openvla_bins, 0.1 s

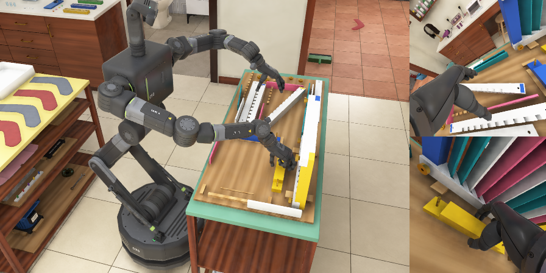R 331 126 1624, 3 78 63, 96 16 -23, 58, tips 15 11 124, 24 83 126, 6 83 125, -10 40 67, -22 39 60. L 318 -230 1844, 3 78 62, -99 -5 11, 96, tips 15 12 123, 21 -106 124, 4 -106 125, -13 -107 122, -28 -104 102. Base. Camera 1171, -3 -78 -63

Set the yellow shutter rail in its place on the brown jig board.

127 128 127 128 128 128 153 128 128 128 128 128 128 128 128 128 128 128 128 128 128 128 128 128 128 128 128 128 255 128 128 128 128 128 128 128 128 128 128 128 128 128 128 128 128 128 128
